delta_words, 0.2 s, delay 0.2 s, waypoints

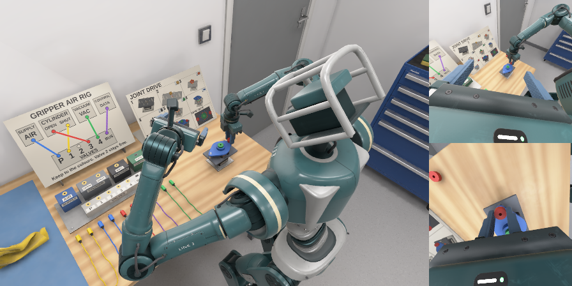R 89 907 919, 1 100 0, 49 0 -87, 25. L -72 533 597, 17 43 88, 94 21 -28, 110. Base. Camera 1818, 1 71 70, 100 -2 0

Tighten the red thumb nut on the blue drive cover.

R near 1 tipaway 0 close 25 L down 1 B500500500
